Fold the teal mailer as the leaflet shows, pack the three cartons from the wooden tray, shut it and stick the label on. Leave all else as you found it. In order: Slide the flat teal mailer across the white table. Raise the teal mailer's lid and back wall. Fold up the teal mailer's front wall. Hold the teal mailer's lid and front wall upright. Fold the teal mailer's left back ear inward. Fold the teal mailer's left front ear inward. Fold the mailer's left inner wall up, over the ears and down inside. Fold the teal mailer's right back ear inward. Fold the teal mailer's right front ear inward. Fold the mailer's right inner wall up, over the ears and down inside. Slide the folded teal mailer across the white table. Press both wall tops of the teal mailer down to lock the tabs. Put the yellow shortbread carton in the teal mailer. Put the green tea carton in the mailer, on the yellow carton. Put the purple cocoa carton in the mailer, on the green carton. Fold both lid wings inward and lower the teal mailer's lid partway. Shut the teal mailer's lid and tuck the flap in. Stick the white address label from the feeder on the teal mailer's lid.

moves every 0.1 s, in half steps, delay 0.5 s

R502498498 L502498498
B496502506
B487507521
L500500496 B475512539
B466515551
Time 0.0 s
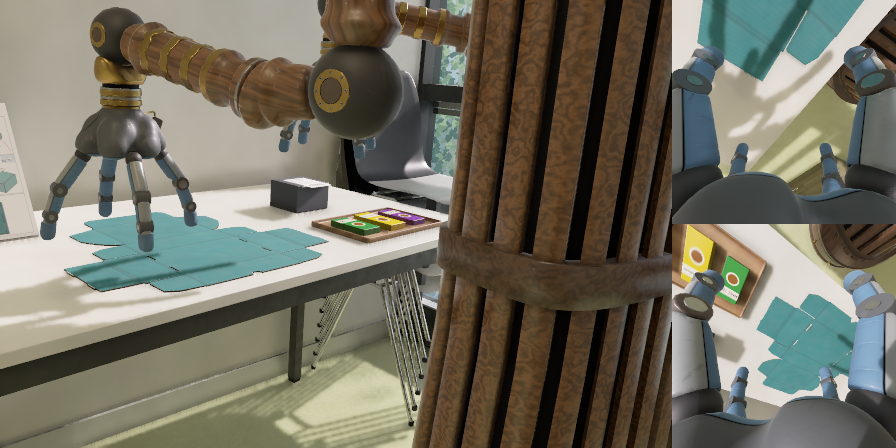C514 R500542586500600500417500444195t500390679i609500679m500609679r391500679e603478580 L421566490500600500583500556196t500610679i610500679m500390679r390500679e507508432

B464516554
L502498494 B468515547
B478511533
B491504515
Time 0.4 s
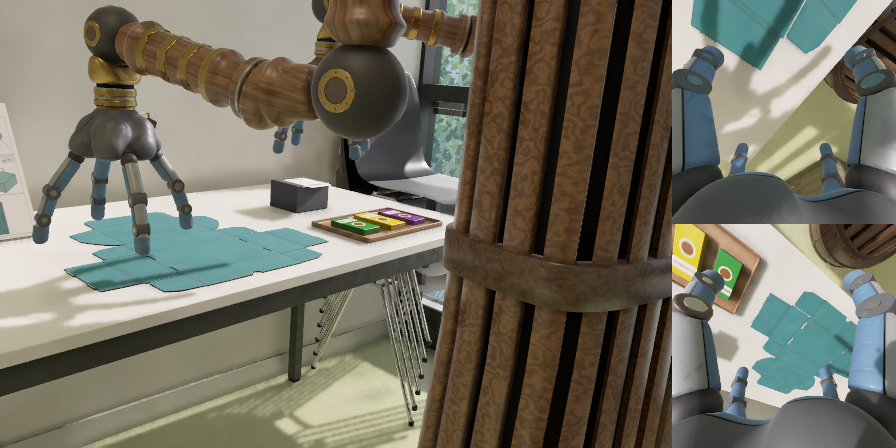C514 R493542577500600499421499439195t500390679i609500679m500609679r391500679e597478576 L420566476500600499579501561196t500610679i610500679m500390679r390500679e510508423

R501506516
hold
hold
hold
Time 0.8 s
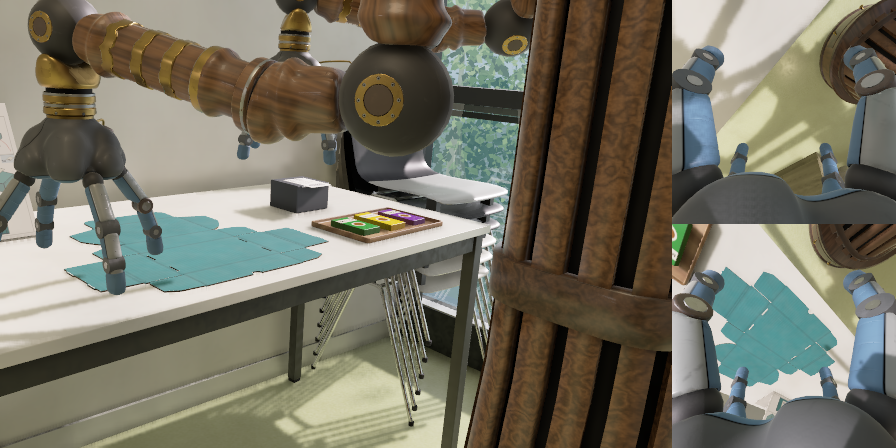C514 R479541547500600501430501429195t500390679i609500679m500609679r391500679e582478564 L421566438500600501570499571196t500610679i610500679m500390679r390500679e517508401

hold
hold
hold
hold
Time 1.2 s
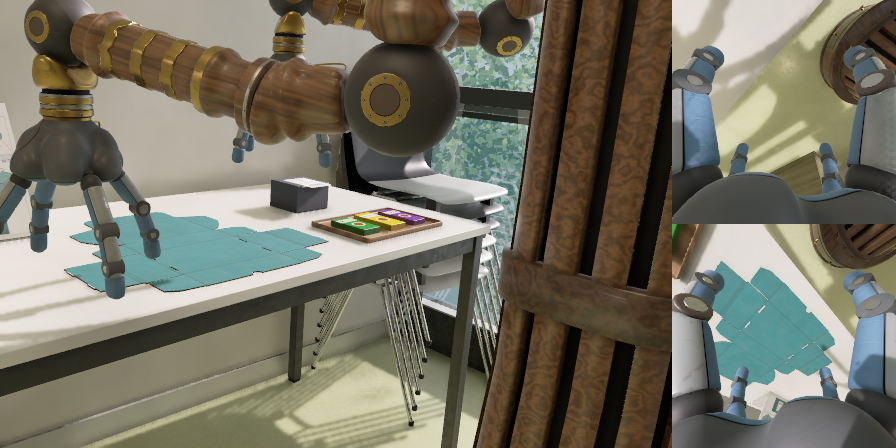C514 R478542551500600499430500428195t500390679i609500679m500609679r391500679e581478565 L421566441500600499570500572196t500610679i610500679m500390679r390500679e517508401

hold
R497506516500506502500t500503500i498500500m500497500r502500500 L495498524502516500500t500497500i497500500m500503500r503500500
R491510530500512504500t500508500i492500500m500492500r508500500 L488498547504532500500t500492500i491500500m500509500r509500500
R490514537500514506500t500512500i488500500m500488500r512500500 L483500557504538502500t500488500i488500500m500512500r512500500
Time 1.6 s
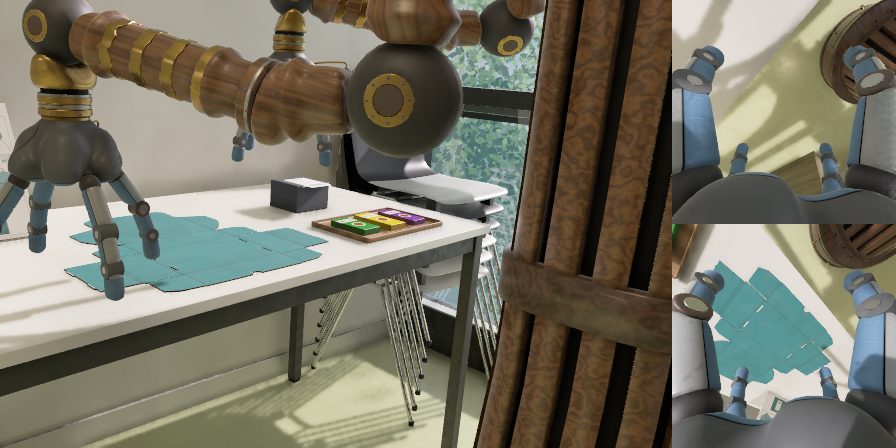C514 R479541549500600500430500428195t500390679i609500679m500609679r391500679e581478564 L421566438500600500570500572196t500610679i610500679m500390679r390500679e518508400

R488514537500512506500t500510500i489500500m500489500r511500500 L483500557506538502500t500490500i489500500m500511500r511500500
R488514539500512506500t500507500i489500500m500489500r511500500 L485498557506538502500t500492500i489500500m500511500r511500500
R488514537500514506500t500505500i489500500m500489500r511500500 L485498557506536502500t500495500i489500500m500511500r511500500
R490514537500514506500t500505500i489500500m500489500r511500500 L483498557506536502500t500495500i489500500m500511500r511500500
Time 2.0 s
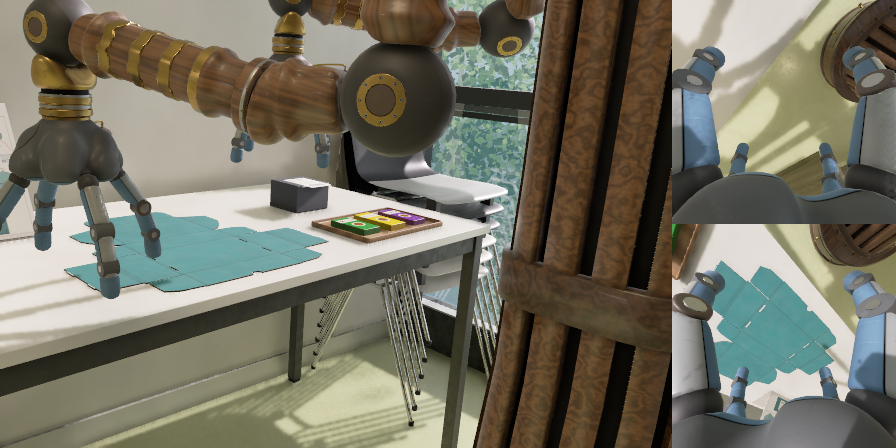C514 R477543553499600500427499432192t500394679i606500679m500605679r394500679e581479564 L420566444500600501578499563192t500606679i605500679m500395679r395500679e514508402

R490514537500514506500t500506500i489500500m500489500r511500500 L483500555506538502500t500494500i489500500m500511500r511500500
R490514537500514506500t500508500i489500500m500489500r511500500 L483500557506538504500t500492500i489500500m500511500r511500500
R490514535500512506500t500508500i489500500m500489500r511500500 L485498557506536504500t500492500i489500500m500511500r511500500
R488512537500512506500t500509500i489500500m500489500r511500500 L487498557506536504500t500491500i488500500m500512500r512500500
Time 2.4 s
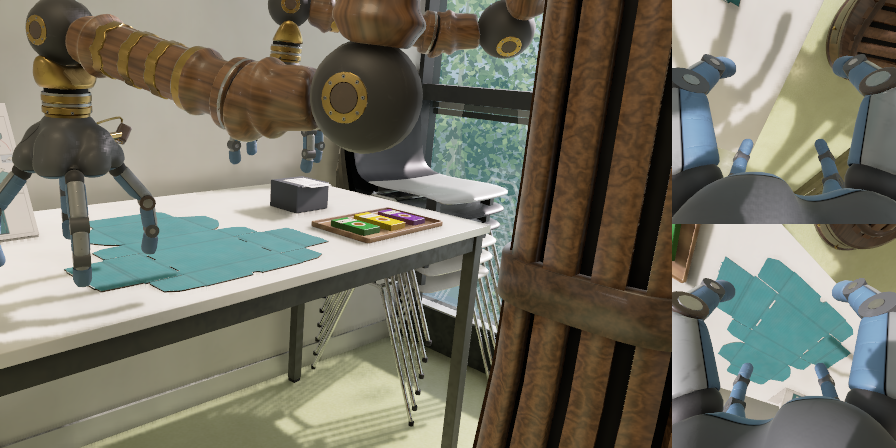C514 R474547561495600500421496439165t500406679i591500679m500591679r409500679e582479564 L415566457500600505593498538165t500594679i590500679m500409679r409500679e507508406

R488512537500514506500t500509500i489500500m500489500r511500500 L483498557506536506500t500491500i488500500m500512500r512500500
R490514537498514506500t500509500i495500500m500495500r505500500 L483500555504536506500t500491500i495500500m500505500r505500500
R490514537498514506500t500509500i495500500m500495500r505500500 L485498555504536504500t500491500i495500500m500505500r505500500
R488512537500514506500t500509500i496500500r504500500e490494506 L485498557506538504500t500491500
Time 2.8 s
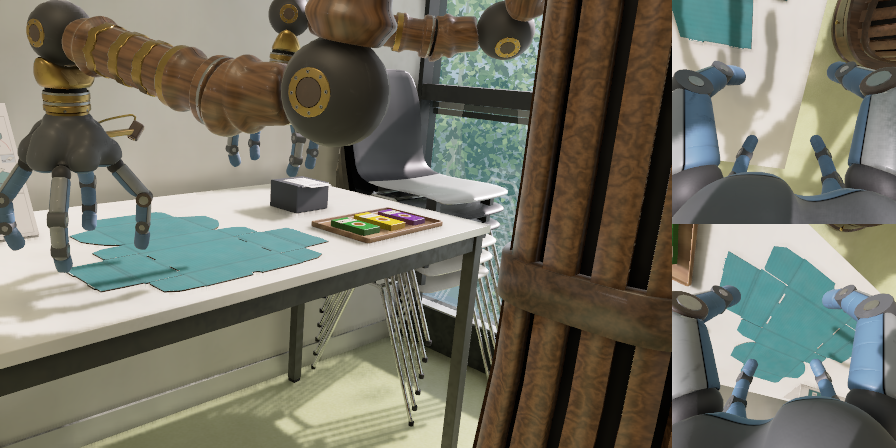C514 R471550570491600500415492448142t500415679i577500679m500577679r423500679e581480563 L411567470500600509600499510142t500585679i577500679m500423679r423500679e500507411

R488512537500512506500t500501499i496500499m500496499r504500499e488492507 L485500557506538506500t500499499i495500499m500505499r505500499
R490514537498512506500t500511498i481500496m500481496r519500496e488494503 L483498555506536506500t500490499i481500497m500519497r519500497
R490514537498514506500t500504500i499500500m500499500r501500500e486496501 L483498557506536506500t500496500i501500500m501500500r500499500
R490514537498514506500t500509499i492500499m500492499r508500499e486494503 L485498555506536508500t500491499i494500499m500506499r506500499
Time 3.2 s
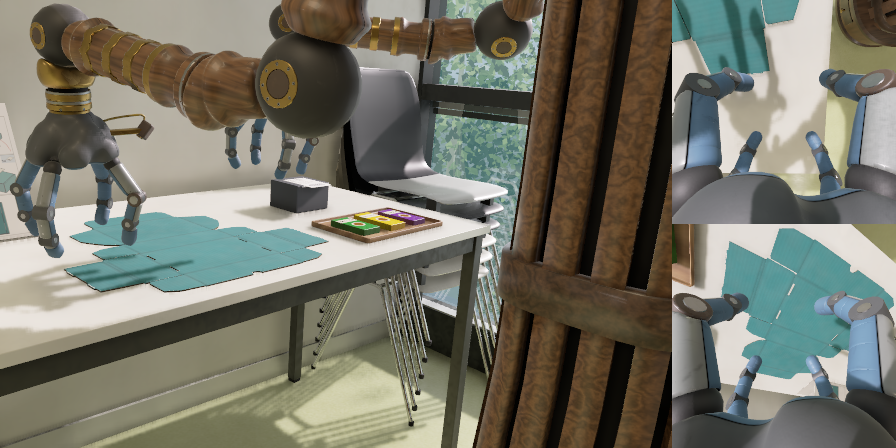C514 R467554578487599499410488457122t500427679i568500679m500568679r432500679e580480563 L407567483500599512598502481121t500573679i567500679m500433679r433500679e493506416

R488512537498514506500t500499501i509500502m500509502r491500502 L485498555506536508500t500501500i509500501m500491501r491500501
R488512537500514506500m500506501 L485498557506536508500
R490514537500512506500i507500501r493500501 L485500557506536508500
R490514537498512506500 L485498555506536508500
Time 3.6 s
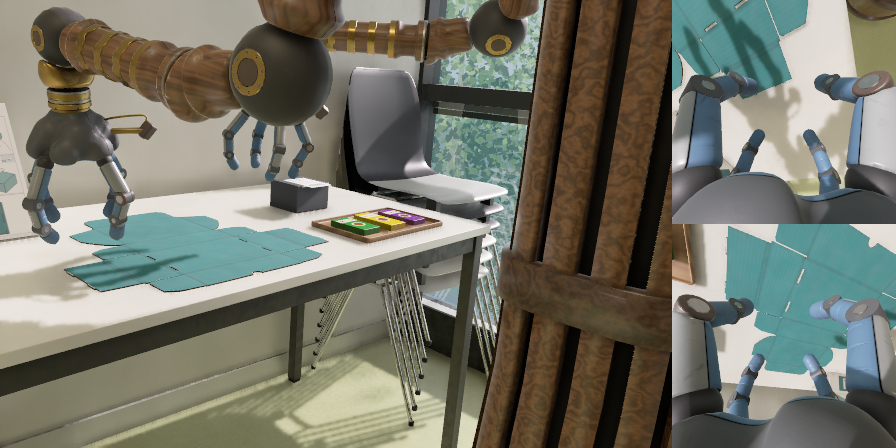C514 R464557587483599499407484467100t500436678i556500677m500556677r444500677e578478564 L402567496500599515589507454100t500564679i556500678m500444678r444500678e485503421

R488512537498514506500 L483498555506536508500
R488512537498514506500 L483498555506536508500
R490512537498512506500 L483498555506536510500
R490512537498512506500 L485498555506536510500
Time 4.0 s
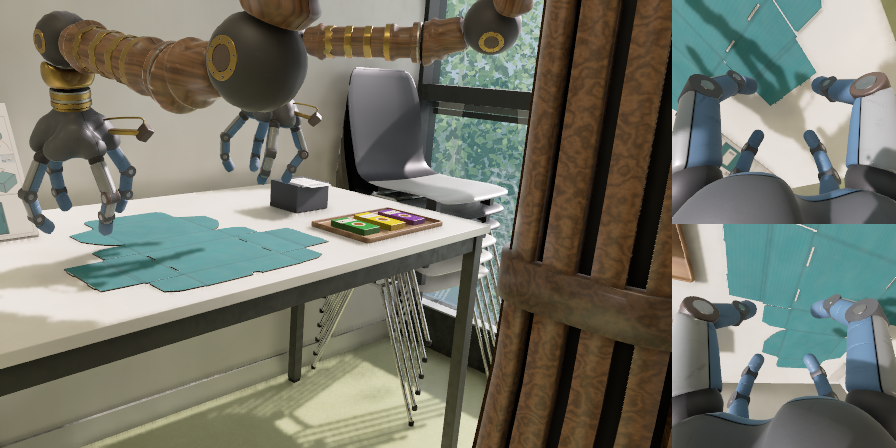C514 R461560595479598499405480476108t500436679i564500679m500564679r436500679e574477564 L398567509500598519572514432109t500564678i564500679m500437679r437500679e478500427

R488512535498514506500 L485498555504536510500
R490514537498514506500 L485498555504536510500
R490514535496512506500 L485498557506536510500
R491522524498508504500 L483498557506534510500
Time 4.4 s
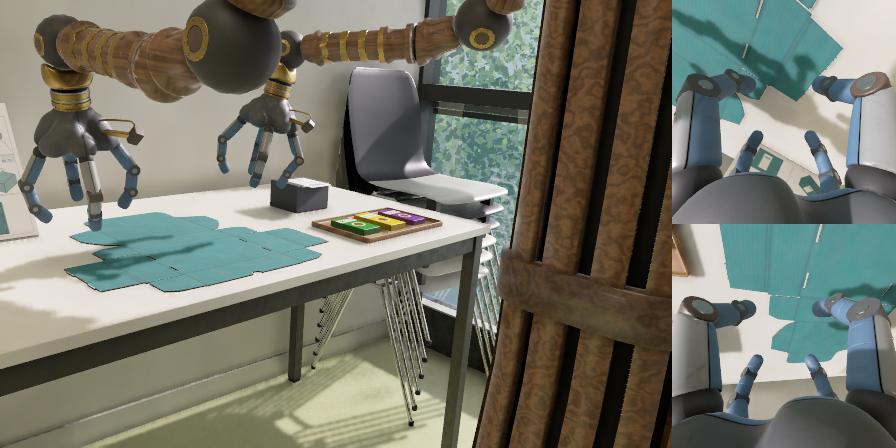C514 R458564604476597499404476486109t500436679i565500679m500564679r435500679e570476565 L394567522500597523549520415109t500565678i564500679m500436679r436500679e470496433

R491530514 L485502553506532510500
R492536508 L484528541504524508500
R496534504 L483554529502514504500
R498522500 L491542514502504502500
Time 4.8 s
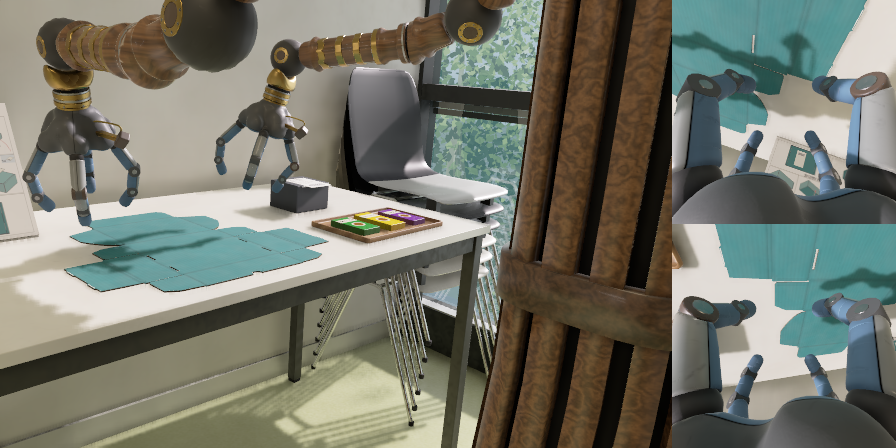C514 R454568612471596499404471497109t500436679i565500679m500564679r435500679e564473565 L389568534500597526521526406109t500565678i564500679m500436679r436500679e463489441

L498512502502500502500
hold
hold
hold
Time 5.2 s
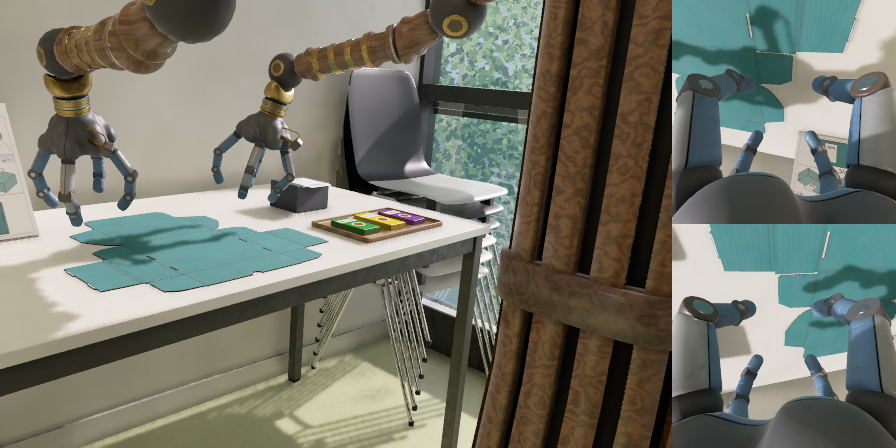C514 R452575615471596499404471498109t500436679i565500679m500564679r435500679e557471564 L385574545500596528502528404109t500565678i564500679m500436679r436500679e455480450

hold
hold
R502496494 L502500496
hold
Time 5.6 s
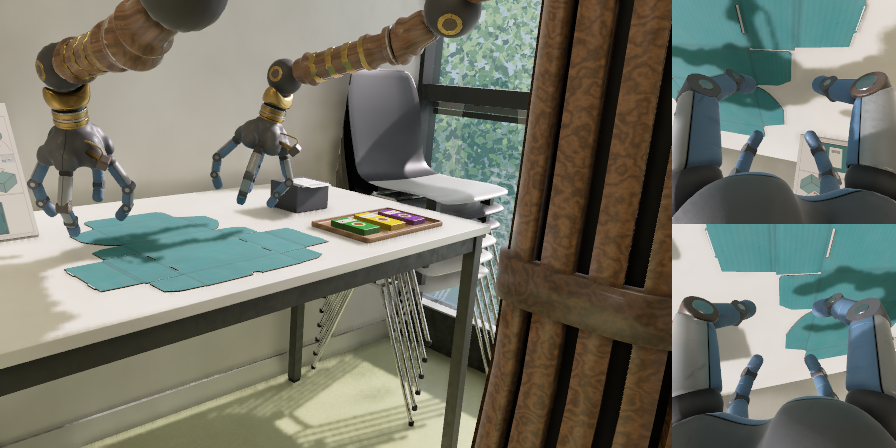C514 R452576615471596499404471498109t500436679i565500679m500564679r435500679e556471563 L385576545500596529501529404109t500565678i564500679m500436679r436500679e454480451

hold
hold
hold
L502496498
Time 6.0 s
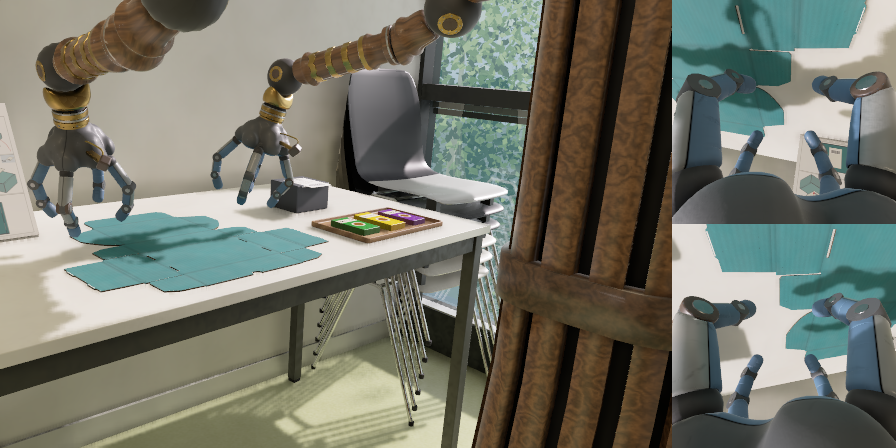C514 R452576615471596499404471498109t500436679i565500679m500564679r435500679e556471563 L385576545500596529501529404109t500565678i564500679m500436679r436500679e454480451

hold
Re490496506 Le492498506
hold
Re494504504 Le494506504
R502494498e496510504 Le494510504
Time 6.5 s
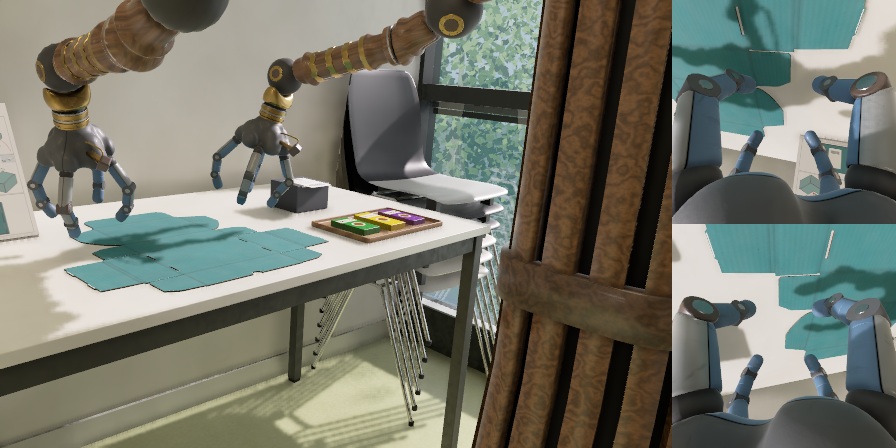C514 R452576615471596500404471498109t500436679i565500679m500564679r435500679e556471563 L385576545500596529501529404109t500565678i564500679m500436679r436500679e454480451

Re498512504 Le496514504
Re496512504 Le496512504
Re498514504 L502496498e494516504
Re498518506 Le494520504
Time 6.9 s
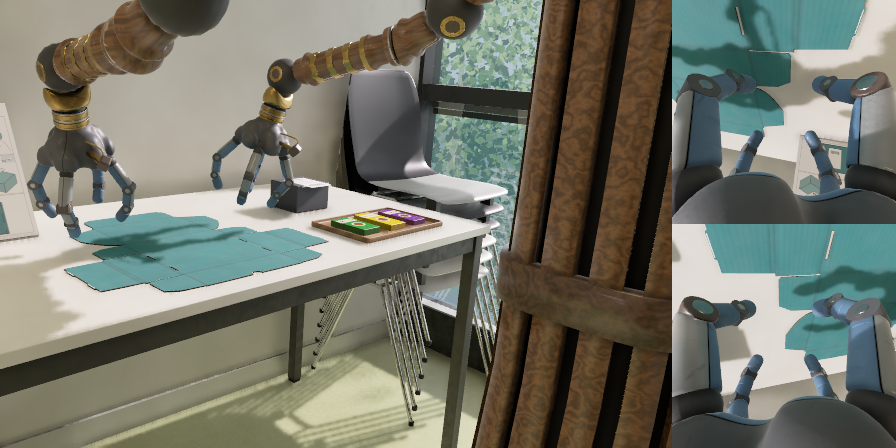C514 R452576615471596500404471498109t500436679i565500679m500564679r435500679e557472564 L385576545500596529502529404109t500565678i564500679m500436679r436500679e455482450

R502496498e500520506 Le496522504
Re500522508 Le496524504
Re500524508 Le494526502
Re500526508 Le494528502
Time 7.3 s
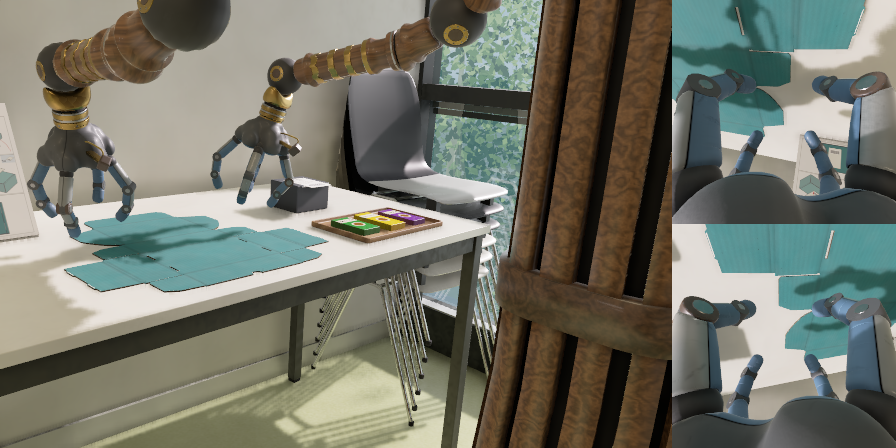C514 R452576615471596500404471498109t500436679i565500679m500564679r435500679e560477566 L385576545499596529501529404109t500565678i564500679m500436679r436500679e455488449

Re500526508 Le494530504
Re500528510 Le494532504
Re500528510 Le492532504
Re500528510 Le492532504
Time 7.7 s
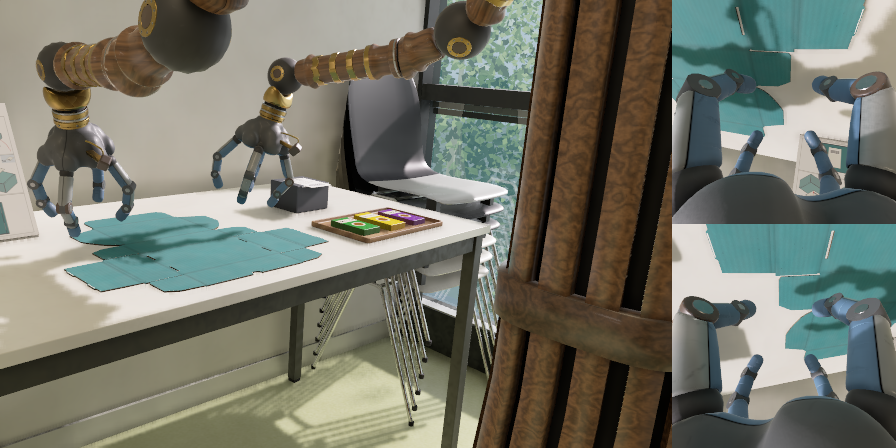C514 R452576615471596500404471498109t500436679i565500679m500564679r435500679e563483567 L385576545499596529502529404109t500565678i564500679m500436679r436500679e456495447

Re498528510 Le492532506
Re498530510 Le492532506
Re498530510 Le490532506
Re496528510 Le490532506
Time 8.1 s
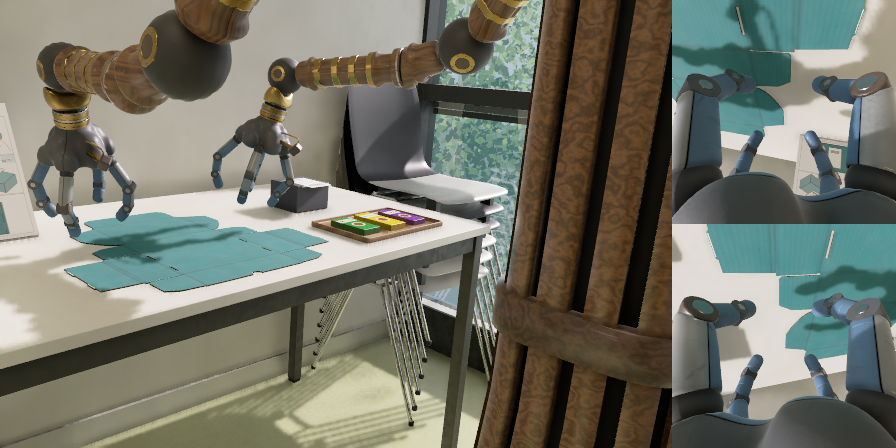C514 R452576615471596500404471498109t500436679i565500679m500564679r435500679e566490569 L385576545499596529502529404109t500565678i564500679m500436679r436500679e456504446

Re496528510 Le490532508
Re496528510 Le490532508
Re496528510 Le490530508
Re496526510 Le490530508
